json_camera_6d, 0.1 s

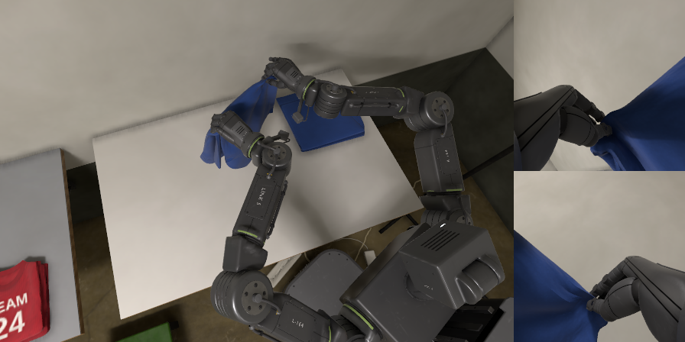R 28 -264 854, -55 -16 82, -52 -70 -49, 0, tips 14 31 104, 18 43 106, 3 42 106, -11 38 103, -24 73 92. L -93 -127 794, -55 -15 82, 52 70 48, 0, tips 16 -35 104, 18 -50 107, 1 -44 105, -11 -38 102, -23 -40 92. Base. Camera 1080, 1 -40 -92
{"right": {"position": [0.028, -0.264, 0.854], "rotation": [-0.652, 0.693, -0.309, -0.517, -0.704, -0.487], "gripper": 0.000, "thumb": [0.014, 0.031, 0.104], "index": [0.018, 0.043, 0.106], "middle": [0.003, 0.042, 0.106], "ring": [-0.011, 0.038, 0.103], "little": [-0.024, 0.073, 0.092]}, "left": {"position": [-0.093, -0.127, 0.794], "rotation": [0.651, -0.694, 0.309, 0.520, 0.703, 0.485], "gripper": 0.000, "thumb": [0.016, -0.035, 0.104], "index": [0.018, -0.050, 0.107], "middle": [0.001, -0.044, 0.105], "ring": [-0.011, -0.038, 0.102], "little": [-0.023, -0.040, 0.092]}, "base": [0.000, 0.000, 0.000]}

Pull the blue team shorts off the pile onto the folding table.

{"right": {"position": [0.028, -0.264, 0.854], "rotation": [-0.652, 0.693, -0.309, -0.517, -0.704, -0.487], "gripper": 0.000, "thumb": [0.020, 0.072, 0.076], "index": [0.014, 0.016, 0.090], "middle": [0.004, 0.027, 0.097], "ring": [-0.010, 0.038, 0.102], "little": [-0.023, 0.073, 0.093]}, "left": {"position": [-0.093, -0.127, 0.794], "rotation": [0.650, -0.695, 0.308, 0.520, 0.702, 0.486], "gripper": 0.000, "thumb": [0.020, -0.074, 0.075], "index": [0.015, -0.017, 0.090], "middle": [0.005, -0.031, 0.098], "ring": [-0.011, -0.039, 0.102], "little": [-0.023, -0.040, 0.092]}, "base": [0.000, 0.000, 0.000]}
